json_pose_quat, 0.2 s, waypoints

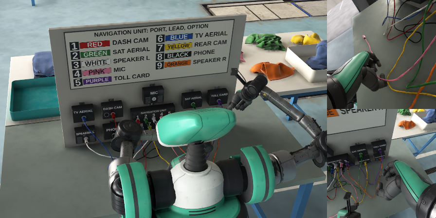R 462 -279 294, 11 53 -84, 79 -56 -25, 12, tips 17 28 106, 18 66 108, 6 43 75, -10 40 66, -21 39 59. L 404 -66 29, 21 -10 -97, 1 -99 10, 13, tips 17 -28 106, 17 -68 107, 7 -43 72, -10 -41 63, -21 -39 58. Base. Camera -833 367 1272, 79 -23 -57, -25 -97 3
{"right": {"position": [0.462, -0.279, 0.294], "rotation": [0.227, -0.866, -0.412, -0.172], "gripper": 0.012, "thumb": [0.017, 0.028, 0.106], "index": [0.018, 0.066, 0.108], "middle": [0.006, 0.043, 0.075], "ring": [-0.010, 0.040, 0.066], "little": [-0.021, 0.039, 0.059]}, "left": {"position": [0.404, -0.066, 0.029], "rotation": [0.050, 0.993, 0.008, 0.103], "gripper": 0.013, "thumb": [0.017, -0.028, 0.106], "index": [0.017, -0.068, 0.107], "middle": [0.007, -0.043, 0.072], "ring": [-0.010, -0.041, 0.063], "little": [-0.021, -0.039, 0.058]}, "base": [0.000, 0.000, 0.000]}

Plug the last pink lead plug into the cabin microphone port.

{"right": {"thumb": [0.017, 0.027, 0.106]}, "left": {"gripper": 0.022, "thumb": [0.017, -0.020, 0.106], "index": [0.017, -0.070, 0.108], "middle": [0.007, -0.043, 0.074], "ring": [-0.010, -0.041, 0.064], "little": [-0.021, -0.039, 0.059]}}
